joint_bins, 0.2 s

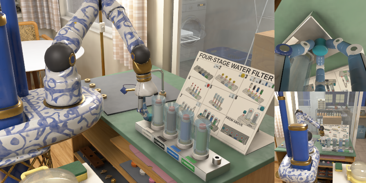R joints -38 55 -72 138 82 44 -111, 353 -157 62, 6 -16 -99, 95 31 1, 26, tips 0 -21 146, 19 10 146, -18 11 146. Torso joints 534. Base. Camera -338 -1121 659, 51 77 -38, 83 -55 -1

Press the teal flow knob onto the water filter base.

130 129 134 130 140 123 120 18 128 139 121 115 122 117 141 120 117 128 128 128 128
